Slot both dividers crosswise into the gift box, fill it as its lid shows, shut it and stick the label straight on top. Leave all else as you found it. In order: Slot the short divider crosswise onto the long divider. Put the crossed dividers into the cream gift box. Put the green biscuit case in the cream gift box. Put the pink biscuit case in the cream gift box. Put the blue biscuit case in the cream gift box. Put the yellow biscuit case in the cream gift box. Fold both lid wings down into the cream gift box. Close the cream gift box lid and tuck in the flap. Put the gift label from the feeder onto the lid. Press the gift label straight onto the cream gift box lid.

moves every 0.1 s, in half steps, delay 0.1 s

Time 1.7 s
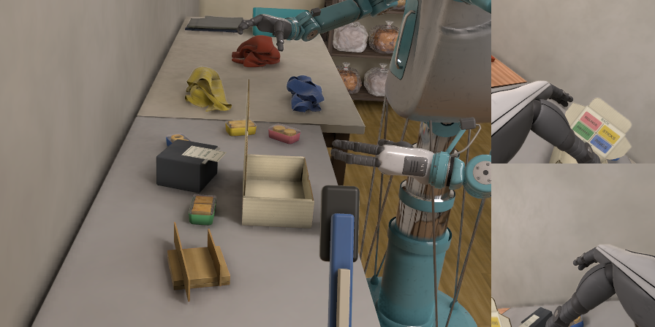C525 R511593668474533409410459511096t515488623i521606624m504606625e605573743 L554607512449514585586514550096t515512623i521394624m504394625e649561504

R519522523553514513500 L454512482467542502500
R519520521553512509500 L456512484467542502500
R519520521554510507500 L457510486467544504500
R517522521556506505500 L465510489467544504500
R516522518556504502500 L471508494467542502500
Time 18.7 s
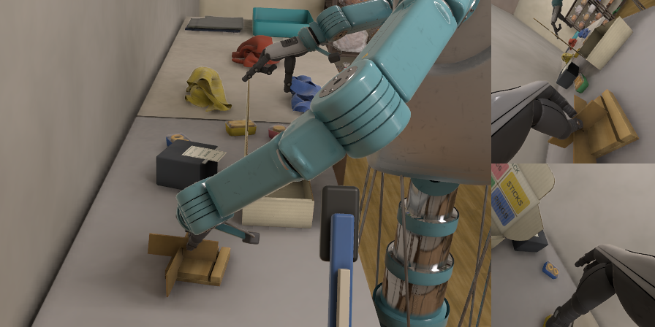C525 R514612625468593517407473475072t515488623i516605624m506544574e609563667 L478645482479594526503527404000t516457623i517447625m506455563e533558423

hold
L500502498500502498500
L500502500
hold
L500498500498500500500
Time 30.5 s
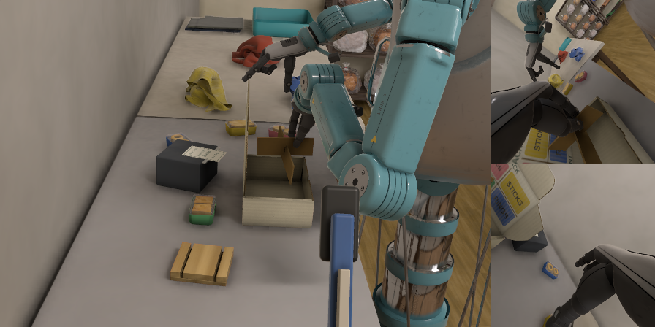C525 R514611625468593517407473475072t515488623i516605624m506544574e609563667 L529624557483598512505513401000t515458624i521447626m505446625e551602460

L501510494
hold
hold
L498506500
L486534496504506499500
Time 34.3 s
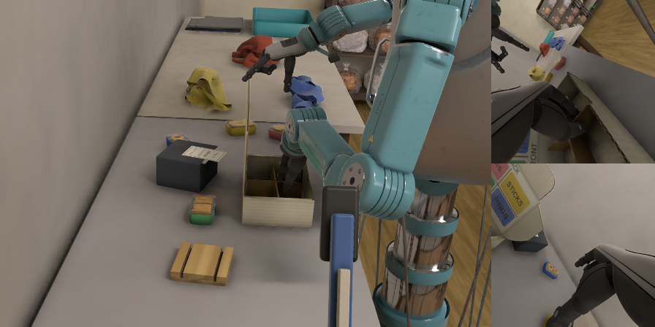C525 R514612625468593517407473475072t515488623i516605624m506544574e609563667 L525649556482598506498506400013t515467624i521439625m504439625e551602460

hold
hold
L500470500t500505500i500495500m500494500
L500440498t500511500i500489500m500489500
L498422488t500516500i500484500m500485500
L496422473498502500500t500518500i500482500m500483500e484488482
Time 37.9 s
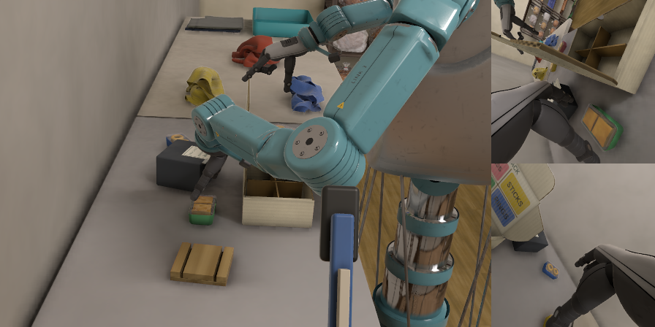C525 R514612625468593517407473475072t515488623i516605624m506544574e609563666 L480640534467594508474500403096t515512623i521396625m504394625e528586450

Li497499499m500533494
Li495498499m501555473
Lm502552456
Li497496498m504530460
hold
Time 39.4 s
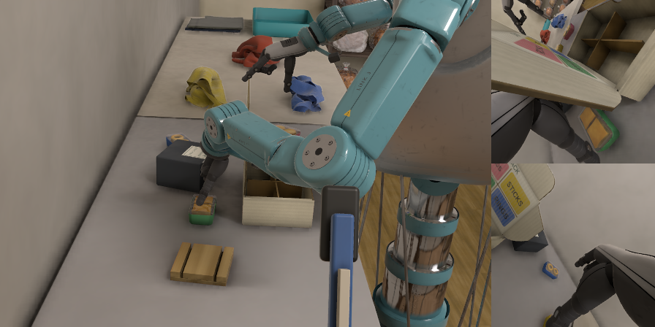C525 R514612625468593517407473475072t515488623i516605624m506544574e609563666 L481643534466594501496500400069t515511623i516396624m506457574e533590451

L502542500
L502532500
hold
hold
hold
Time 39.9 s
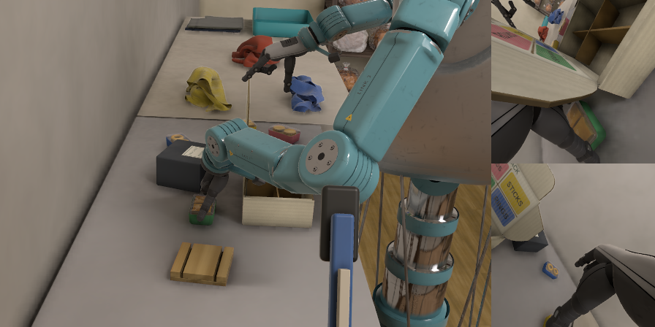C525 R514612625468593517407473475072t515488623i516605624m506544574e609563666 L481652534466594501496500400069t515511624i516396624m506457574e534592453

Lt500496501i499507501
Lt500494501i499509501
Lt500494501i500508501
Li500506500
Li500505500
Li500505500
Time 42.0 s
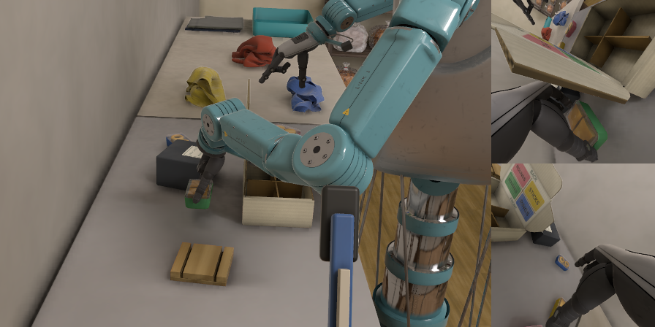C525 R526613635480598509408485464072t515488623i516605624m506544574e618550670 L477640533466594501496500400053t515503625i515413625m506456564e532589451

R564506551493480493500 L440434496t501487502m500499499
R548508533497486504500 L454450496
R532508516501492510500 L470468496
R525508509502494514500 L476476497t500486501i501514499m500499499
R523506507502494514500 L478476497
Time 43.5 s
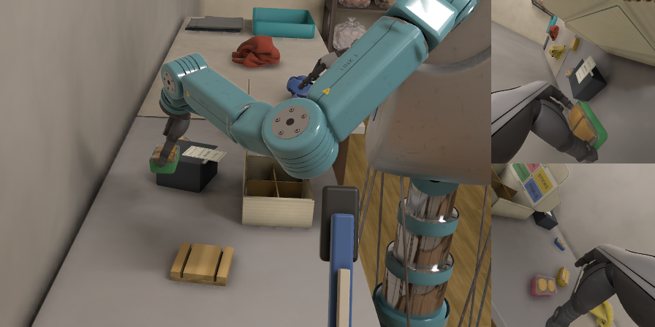C525 R552622648468593516407473475072t515488623i516605624m506544574e636532669 L461622532466594501496500400054t515503625i515414625m506455562e520581454

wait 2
B500498506
B500494517
B500489530
B500485542
B500481552
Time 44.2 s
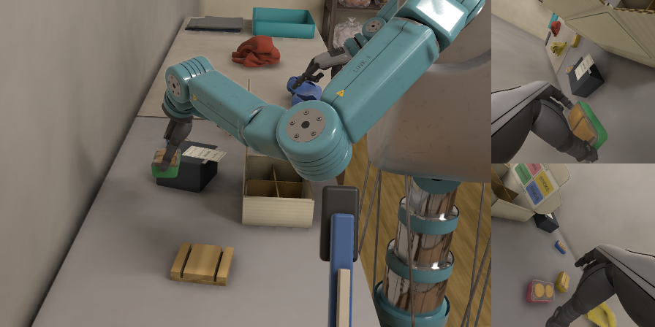C525 R546622648467593514409473469072t515488623i516605624m506544574e630532672 L463622526466594499503500400054t515503625i515414625m506455562e525581452

B500478560
B500476566
B500474572
B500473575
B500473576
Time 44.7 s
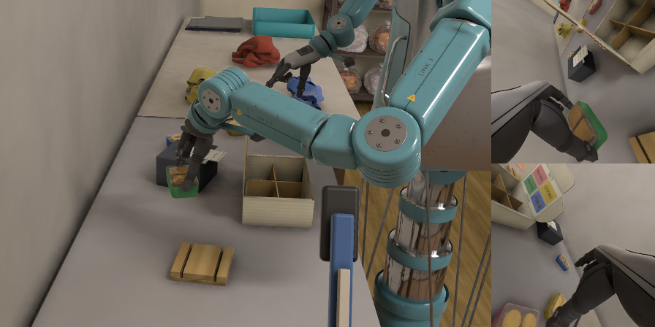C525 R521622642465593504421473445072t515488623i516605624m506544574e593532690 L475622502468594489530500405054t515503625i515414625m506455562e556581449

B501473574
L500500500 B501474571
B500476565
B500479558
B500483550
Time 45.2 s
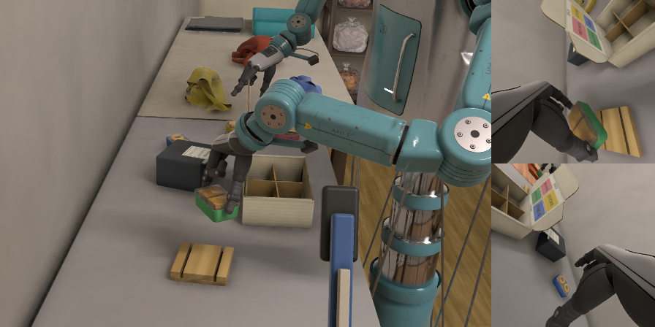C525 R500622631465593495438473427072t515488623i516605624m506544574e557532696 L492622484471594481554500416054t515503625i515414625m506455562e584581453

B500486540
B500490528
B500494516
hold
hold
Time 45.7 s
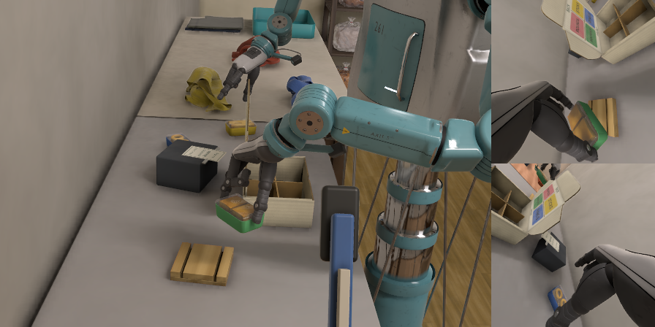C525 R493622626465593492445473421072t515488623i516605624m506544574e544532695 L499622478473594479562500421054t515503625i515414625m506455562e594581457

hold
hold
L520514519498522500500
L543528538494542497500
L560526552494542497500
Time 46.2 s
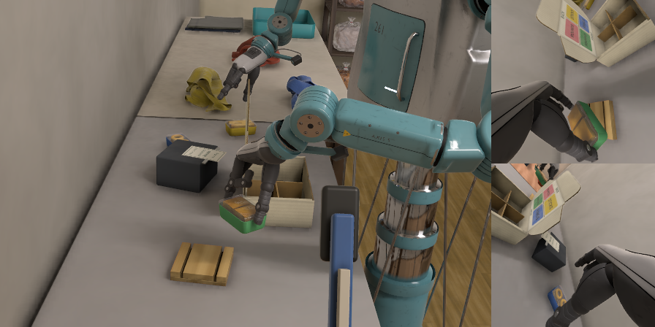C525 R493622626465593492445473421072t515488623i516605624m506544574e544532695 L501624481471594480553499415054t515503625i515414625m506455562e594581456

L564514565496534499500
L569504576498526500500
L568500582498524498500
L561500587498522498500
L553504590498520500500
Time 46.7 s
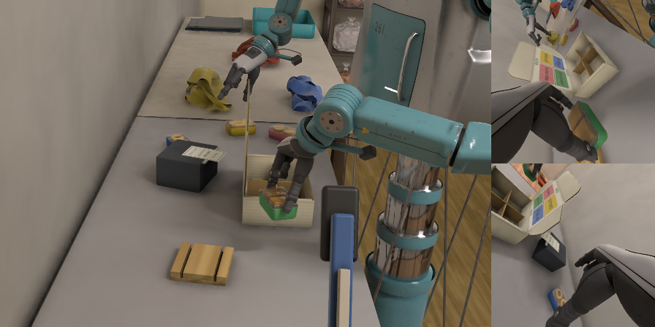C525 R493622626465593492445473421072t515488623i516605624m506544574e544532695 L518626500468593486528495404054t515503625i515414625m506455562e602582455

L540506596500520500500
L531510599498520498500
L520514604498518498500
L512516607498518498500
L510516606498518498500t499485502i501513500
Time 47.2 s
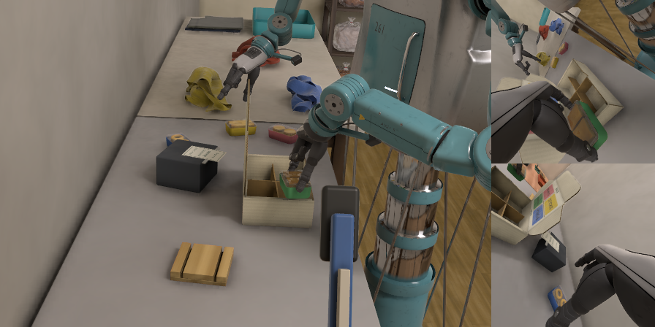C525 R493622626465593492445473421072t515488623i516605624m506544574e544532695 L527630529466594490509493401054t515503625i515414625m506455562e597591466

L511516600498518500500
L508510564498512500500
hold
hold
L500500498
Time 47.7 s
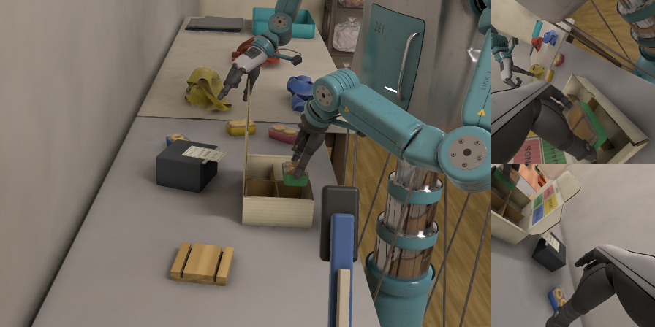C525 R493622626465593492445473421072t515488623i516605624m506544574e544532695 L529632543466594492500491400054t514503625i515413625m506455562e592595474

L500502500502500500500
L502520500504498501500
L504538499
L504544501t501487501i501515500
L502540500502500500500
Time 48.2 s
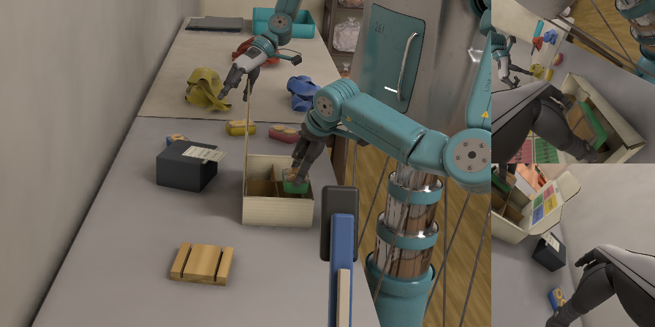C525 R493622626465593492445473421072t515488623i516605624m506544574e544532695 L529638543466594493501493400054t514503625i515413626m506455562e595596474

L498530500
L496522497
L496524497
L498528500
L500530500e509508511
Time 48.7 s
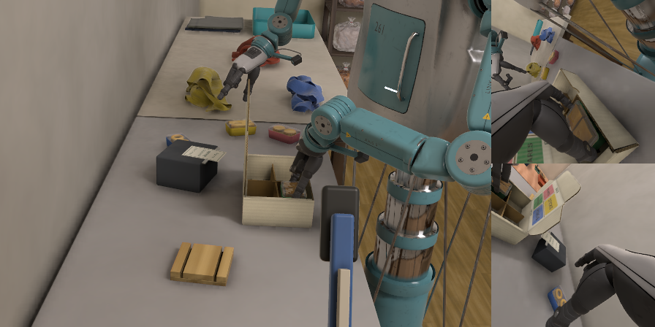C525 R493622626465593492445473421072t515488623i516605624m506544574e544532695 L529645543466594494501494400054t515503625i515414626m506455562e596597475

L500528500
L500518500
hold
hold
hold
Lt498505499i503497499
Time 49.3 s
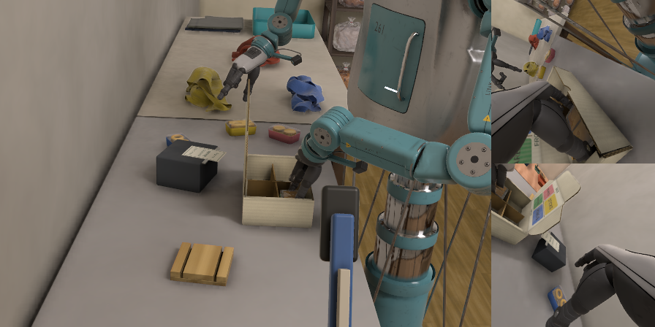C525 R493622626465593492445473421072t515488623i516605624m506544574e544532695 L529650543466594494501494400054t515503625i515414626m506455562e597598477

Lt497507498
Lt496506498i503497499
Li503499499
Lt499500500i504501500
Lt500497501i503502500
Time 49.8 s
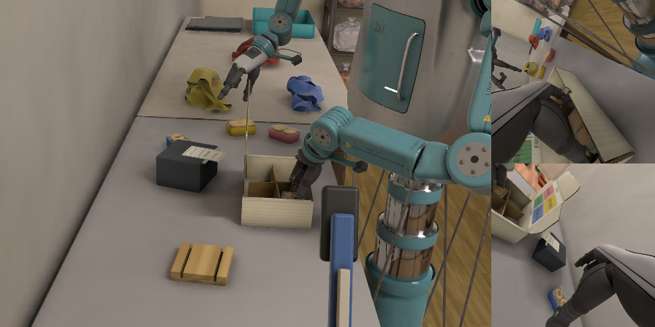C525 R493622626465593492445473421072t515488623i516605624m506544574e544532695 L529650543466594494501494400061t511509623i520411625m506455562e597598477

Lt501496502i501502501
Lt502497501
Lt503498501
Lt503499500
Lt502500500
L502502500t502502499
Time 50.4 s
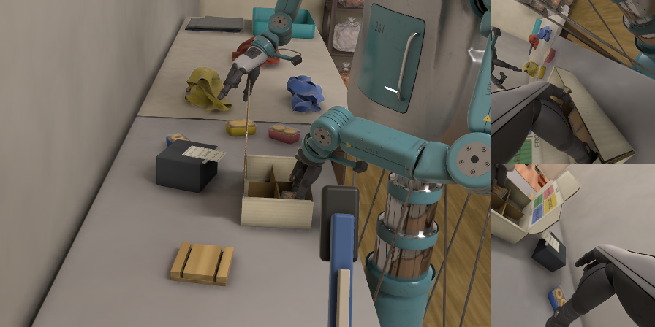C525 R493622626465593492445473421072t515488623i516605624m506544574e544532695 L529650543466594494501494400058t513507624i521413625m506455562e597598477

Li500499500
hold
hold
Lt500499501i500499500
Lt499499501
hold
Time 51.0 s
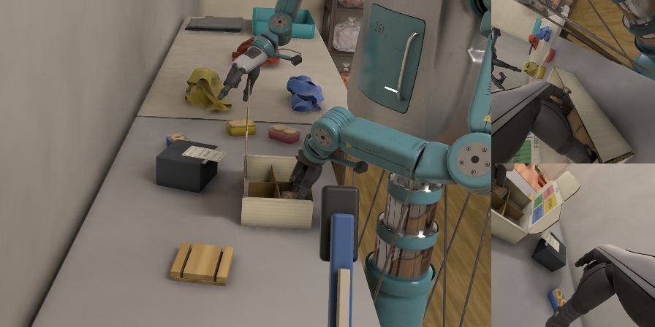C525 R493622626465593492445473421072t515488623i516605624m506544574e544532695 L529650543466594494501494400060t514509624i521412626m506455562e597598477

hold
hold
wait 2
L500488502494500499500
L500476502488500498500
L500466502490500501500
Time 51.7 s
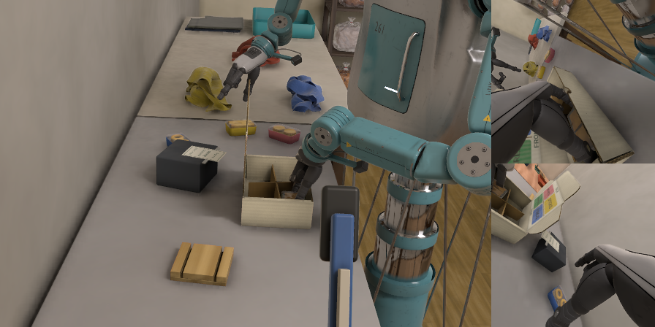C525 R493622626465593492445473421072t515488623i516605624m506544574e544532695 L529649543466594492501492400059t514507624i521412626m506455562e597598477

L500460502494500499500
L500450502
L499448506498500500500
L499466504
hold
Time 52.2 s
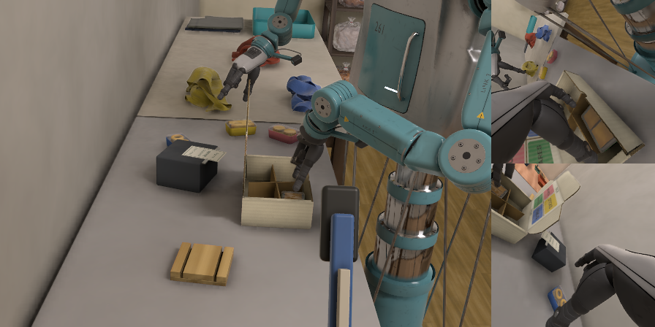C525 R493622626465593492445473421072t515488623i516605624m506544574e544532695 L529638543466593487501487401059t514507624i521412626m506455562e593597477

L500498500
hold
R504502503502496502500t500502501i500499501 L499498494502498500500
R523508509507482509500 L491492462506488503500
R544514518512464514500 L484484427508476503500
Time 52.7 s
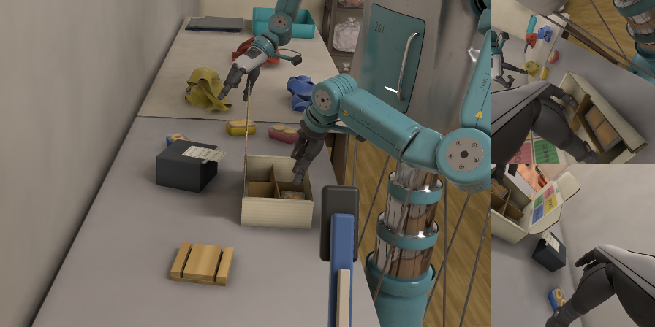C525 R493622626465593492446473420072t515488623i516605624m506544574e544532695 L529636543466593487501487401059t514507624i521412626m506455562e592596476

R553518523516456518500 L480480409510470503500
R555520526518454519500 L478478406510468503500
R555524528518452517500 L478478408510468503500
R555524530518452515500 L478478408510468503500
R552526531517452510500 L478478408509470505500
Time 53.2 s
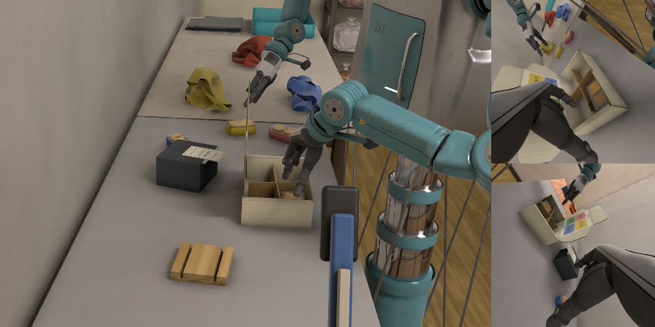C525 R506627632455588489483479404068t515490624i516602625m506544574e547528696 L524631521467593486527496404059t514507624i521412626m506455562e602591464

R550528533517450506500 L478480406509470505500e536478471
R550532535518448502500 L478478406510470503500
R548530535518450502500 L480478409510468503500
R542526534516450500500 L478478408509468505500
R536522531513448496500 L479482414509472505500
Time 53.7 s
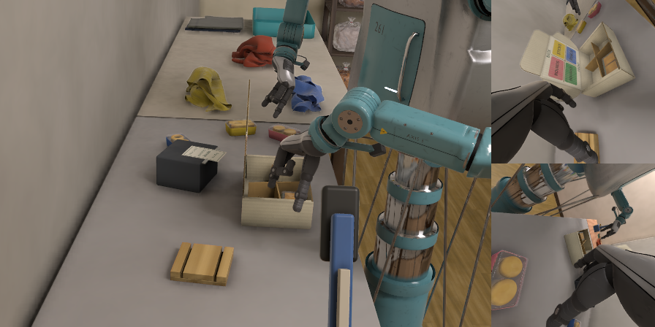C525 R519634640456588482528495404068t515490624i516602625m506544574e545526695 L518625496467593486553506415059t514507624i521412626m506455562e610584456

R530520530511448491500 L487488446506482503500
R527518528510448489500
R523516527510448489500
R521514527509452491500 L500500500
R514508518507470495500 L500500500500500500500
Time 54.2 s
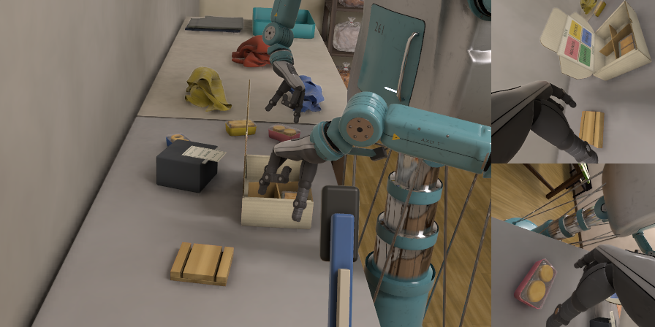C525 R528639648472592473569500427068t515490624i516602625m506544574e540528694 L515622485467593485564510424059t514507624i521412626m506455562e613581453

hold
hold
hold
R500524502
R501548504
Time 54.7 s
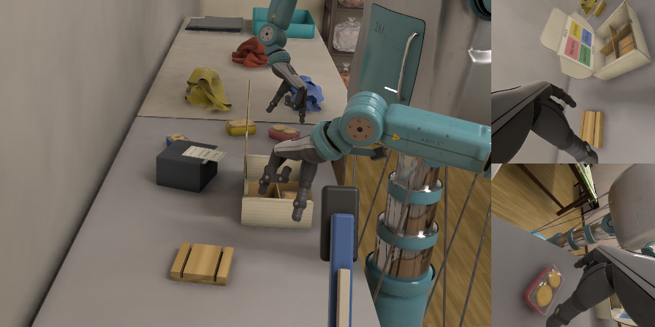C525 R530640650478594473578500437068t515490624i516602625m506544574e540529694 L515622485467593485564510424059t514507624i521412626m506455562e613581453

R501556504
R500546502502500500500
R500526500
R500510500
hold
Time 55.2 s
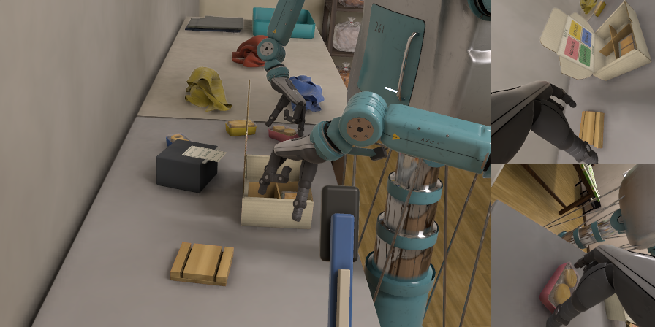C525 R530652651478594473578500437068t515490624i516602625m506544574e544542695 L515622485467593485564510424059t514507624i521412626m506455562e613581453

hold
Rt500504501i500497501
Rt500506501i500495501
hold
Rt500504500i500497500
Ri500497499
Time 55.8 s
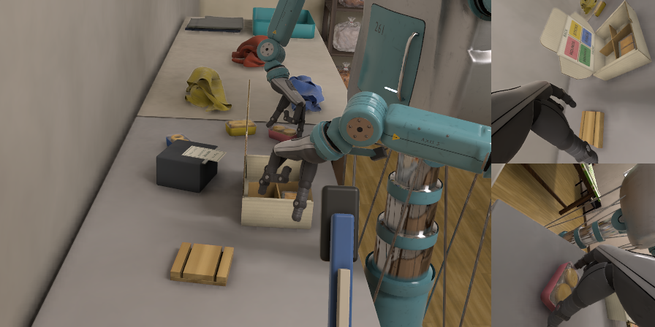C525 R530652651478594473578500437061t515494624i516597626m506544574e544542695 L515622485467593485564510424059t514507624i521412626m506455562e613581453

hold
Ri500496499
Rt500500499i500495500
Rt500503499i500493500
Rt500505500i500498500
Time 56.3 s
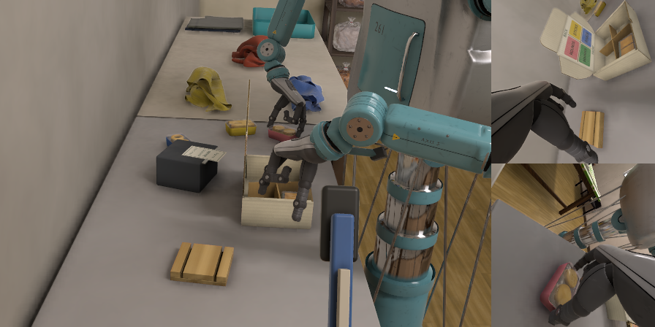C525 R530652651478594473578500437056t515497624i516593625m506544574e544542695 L515622485467593485564510424059t514507624i521412626m506455562e613581453

Rt500504501i500496501
Rt500509502i500490501m500500498
Rt500514502i500483501m500500497
Rt500515501m500500497
R500500500t500515501m500500497
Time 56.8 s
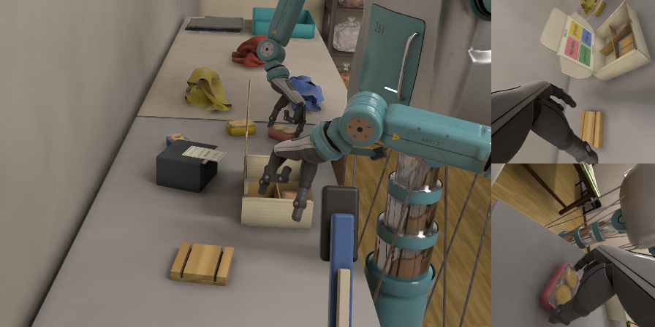C525 R530652651478594473578500437053t515499625i515589626m506544572e544542695 L515622485467593485564510424059t514507624i521412626m506455562e613581453

Rm500500497
Rm500500497
Rm500500497
hold
R500494498m500500497
R501470496
R500444488498500500500m500500497
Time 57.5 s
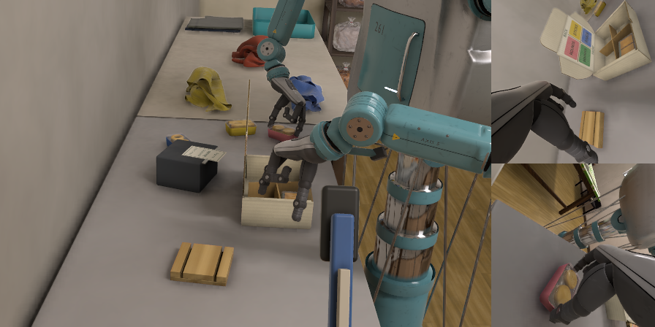C525 R530649650478594473578500437052t515499625i515589626m506544566e543539695 L515622485467593485564510424059t514507624i521412626m506455562e613581453

R497446459490510501500
R496460427482520502500
R496472407477524503500m500501498
R495476398475526503500
R494478396475526503500
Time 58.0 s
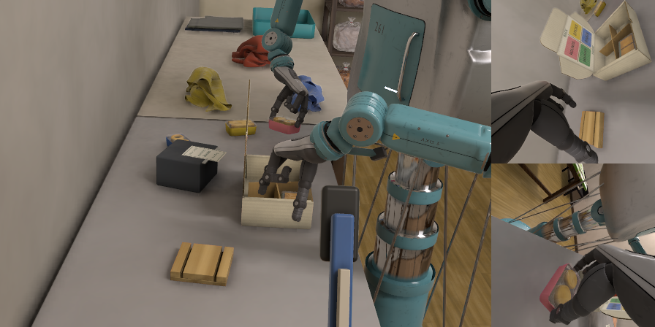C525 R529639631471589464566491426052t515499625i515589626m506545563e542535694 L515622485467593485564510424059t514507624i521412626m506455562e613581453

R494478398477526505500
R492474398481526506500
R492474396487528504500
R490472396494528503500
R486472395496528503500
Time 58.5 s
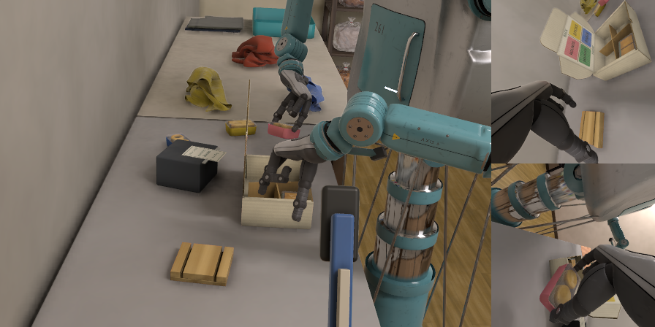C525 R526632604459582461547483413053t515499625i515589626m506545562e544547694 L515622485467593485564510424059t514507624i521412626m506455562e613581453

R482476393497528504500e488580472
R480484392500528500500
R480492394505524493500
R478498396508522487500
R476504394510520485500
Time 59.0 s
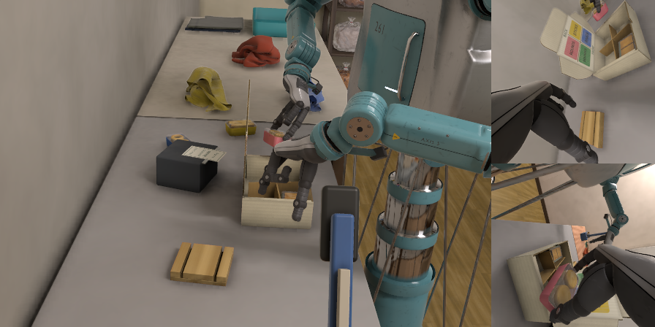C525 R521628579453584472527483405053t515499625i515589626m506545562e540566685 L515622485467593485564510424059t514507624i521412626m506455562e613581453

R476508394510520485500
R476508394508522485500
R476508394508522485500
R474508392510522485500
R477506400508520487500
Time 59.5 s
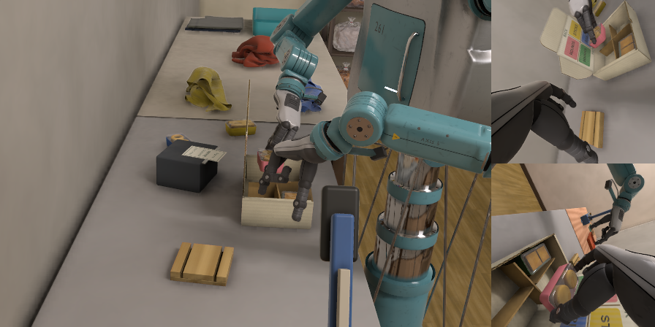C525 R514631548462592490503490401053t515499625i515589626m506545562e529591649 L515622485468593485564510424059t514507624i521412626m506455562e613581454

R486502436505512493500
R495500477
Rt499515501
R500500502498500500500
hold
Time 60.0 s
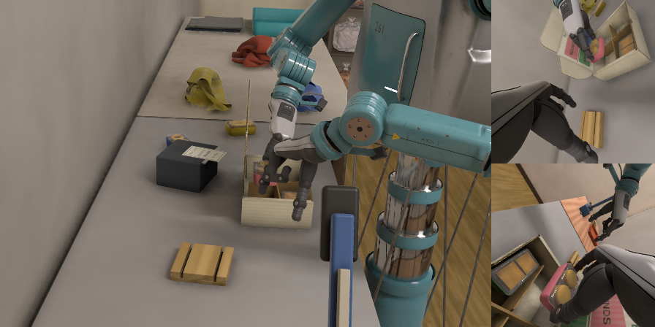C525 R513632540465594494498493400052t515499625i515589626m506545562e528593639 L515622485467593485564510424059t514507624i521412626m506455562e613581454

R500504500
R494522501502500500500
R488540502
R490544501
R496538501
